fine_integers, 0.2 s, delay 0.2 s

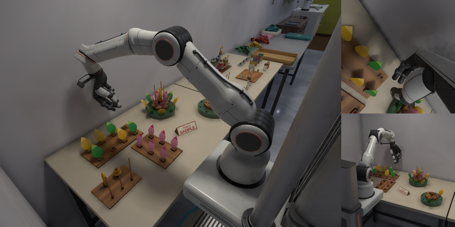R 724 55 164, -44 -42 -79, 85 8 -52, 21, tips 21 45 176, 34 87 177, 9 88 178, -14 57 94, -31 56 84. Base. Camera -41 508 698, 53 -62 -57, -76 -65 -1
72416,5509,16390,-18361,-22405,9755,2082,2119,4539,17619,3382,8740,17749,858,8762,17764,-1410,5733,9385,-3060,5557,8419,0,0,0

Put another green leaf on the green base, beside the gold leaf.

73097,6408,8872,-18317,-22614,9658,2089,2134,4533,17617,3381,8746,17748,856,8767,17761,-1413,5743,9343,-2999,5570,8387,-3,-1,1
